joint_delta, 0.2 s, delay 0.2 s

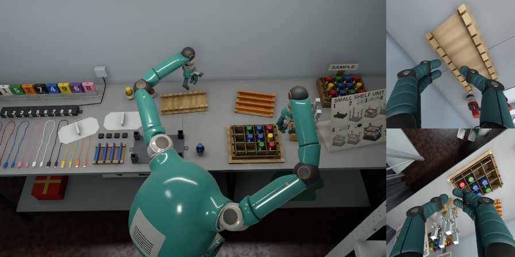R joints 151 57 -86 73 119 -110 -53, 529 -139 311, -1 -1 -100, -27 96 -1, 8, tips 0 -13 145, 12 11 146, -12 12 146. L joints 109 95 -71 77 -79 97 -157, 531 498 117, -1 0 -100, -97 -23 1, 36, tips 0 27 145, 12 -26 146, -12 -26 146. Torso joints 344. Base. Camera -301 -496 1551, 36 44 -82, 72 -69 -5

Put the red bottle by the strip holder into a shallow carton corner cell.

R500503500502500501499500t500501500i500499500m500499500 L501499500501499501502501t500500500i500500500m500500500 B495546611
